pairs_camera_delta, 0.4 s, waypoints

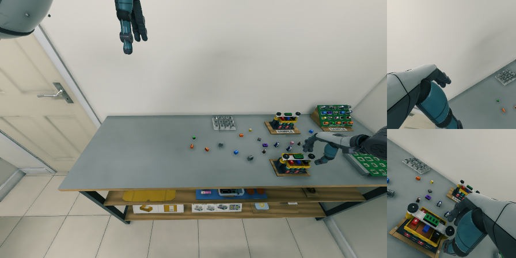R 557 120 643, 0 72 70, -2 -70 72, 48, tips 22 23 153, 33 91 155, 9 91 154. L -168 -257 401, 0 72 70, 2 70 -72, 119, tips 21 14 152, 30 -130 154, 6 -130 154. Base. Camera 648, 0 -72 -70

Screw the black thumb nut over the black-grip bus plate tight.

R: position x=+0 y=+0 z=+0 rotation rx=+0.7 ry=+0.3 rz=+0.2 grip=-4 thumb thumb_x=+0 thumb_y=+2 thumb_z=+0 index index_x=+0 index_y=-1 index_z=+0 middle middle_x=+0 middle_y=-1 middle_z=+0 | L: position x=-1 y=+0 z=+0 rotation rx=+0.0 ry=+0.2 rz=-0.2 | base forward=+0 left=+0 turn_left=+0.0
